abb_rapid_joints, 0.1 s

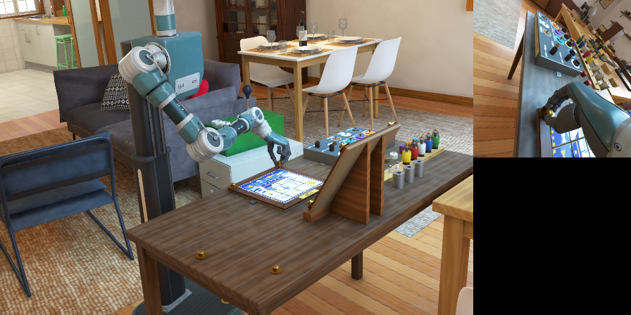R joints 34 -11 -93 85 6 -70 52, 284 324 827, 0 0 -100, 67 74 0, 10, tips 15 34 124, 24 58 125, 6 59 125, -10 43 56, -22 41 51. Torso joints 793. Base. Camera 1354 -1438 1605, -55 76 -34, 82 56 -7
MoveAbsJ [33.7,-10.7,-92.5,85.5,5.7,-69.5,51.8], vmax, fine, tool0;
g_MoveTo 9.7;
Set_thumb [14.9,33.6,124.3];
Set_index [24.1,57.5,125.4];
Set_middle [6.3,59.1,125.3];
Set_ring [-10.1,42.8,56.2];
Set_little [-21.6,41.4,51.1];
Set_torso [793.0];
Set_base [0.0,0.0,0.0];

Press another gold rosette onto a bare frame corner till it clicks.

MoveAbsJ [33.6,-10.7,-92.6,84.9,5.6,-69.0,51.8], vmax, fine, tool0;
g_MoveTo 0.0;
Set_thumb [16.3,47.0,119.9];
Set_index [22.4,51.7,123.2];
Set_middle [6.0,52.1,122.4];
Set_ring [-10.2,43.1,56.0];
Set_little [-20.9,40.5,51.8];
Set_base [0.0,-0.1,0.0];
